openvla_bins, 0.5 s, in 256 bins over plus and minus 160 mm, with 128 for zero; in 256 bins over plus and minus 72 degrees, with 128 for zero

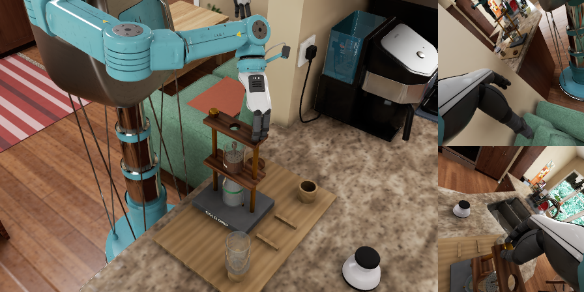R 92 -37 962, 1 75 66, 6 66 -75, 17, tips 16 31 125, 21 63 126, 4 64 125. L 87 -490 1608, 1 75 66, -26 -64 73, 96, tips 15 12 123, 21 -106 124, 4 -106 125. Base. Camera 938, -1 -75 -66

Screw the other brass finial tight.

127 128 129 128 66 73 75 128 120 128 128 135 128 128 134 128 128 128 128 128 128 128 255 128 128 128 128 128 128 128 128 128 128 128 128
